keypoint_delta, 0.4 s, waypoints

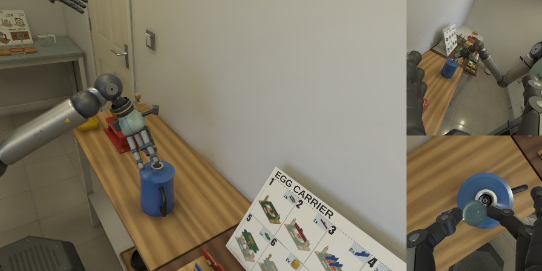R -130 538 753, 47 88 4, 9 0 -100, 29, tips 0 -24 144, 23 78 145, 0 23 146, -23 89 140. L -529 182 1226, 63 12 -77, -67 -43 -61, 126, tips 0 76 145, 23 -74 147, 0 -74 147, -23 -74 147. Base. Camera 773, 4 54 84, 100 -7 0

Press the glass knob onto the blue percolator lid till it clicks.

R519514486506499475498498504t500525490i500500500m500463481r500500500 L500500500 B500500500
